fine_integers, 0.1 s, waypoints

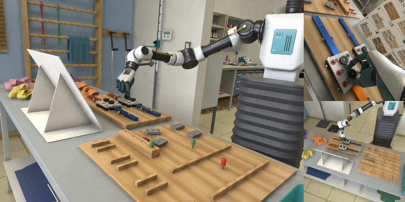R 472 -581 59, 0 0 -100, 94 33 0, 6, tips -1 33 125, 32 63 125, 6 45 70, -10 42 62, -22 40 56. Base. Camera 1242 216 315, -75 -62 -24, -65 76 7
47164,-58083,5868,-18123,-25652,27,633,-82,3287,12481,3164,6331,12527,627,4508,7031,-982,4219,6170,-2161,4038,5581,0,0,0

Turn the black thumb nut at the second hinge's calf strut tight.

47124,-58065,5872,-17914,-25755,26,0,818,4587,12280,2464,5031,12227,623,4502,6944,-985,4219,6187,-2095,4045,5496,6,-2,-5
